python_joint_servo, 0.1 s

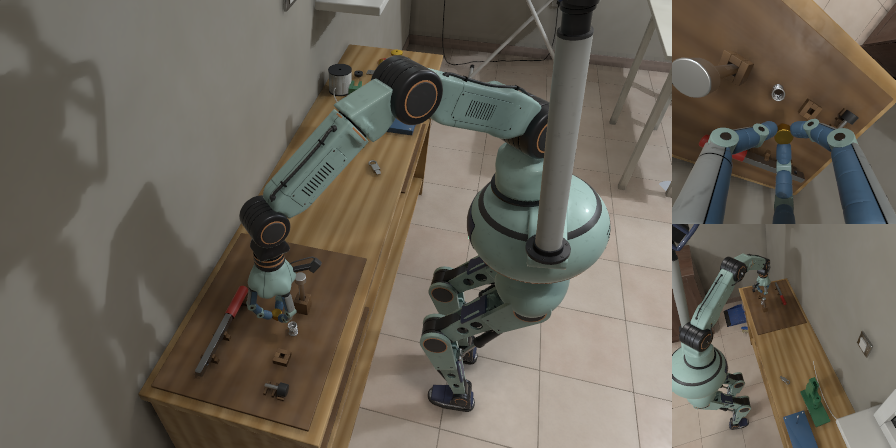R joints -45 50 69 -4 52 -46, 418 464 104, -1 7 -100, -5 100 7, 18, tips 0 -17 146, 15 8 145, -14 8 145. Torso joints 246. Base. Camera 89 1068 1018, 22 -68 -70, -96 -28 -2
arm.servo_j([-0.786, 0.871, 1.206, -0.073, 0.910, -0.796])
arm.gripper.move(0.018)
arm.move_thumb(0.000, -0.017, 0.146)
arm.move_index(0.015, 0.008, 0.145)
arm.move_middle(-0.014, 0.008, 0.145)
torso.move(0.246)
base.move(0.000, 0.000, 0.000)

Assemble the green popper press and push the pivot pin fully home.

arm.servo_j([-0.729, 0.802, 1.264, -0.107, 0.952, -0.832])
arm.gripper.move(0.002)
arm.move_thumb(0.000, -0.010, 0.142)
arm.move_index(0.006, 0.002, 0.140)
arm.move_middle(-0.006, 0.003, 0.140)
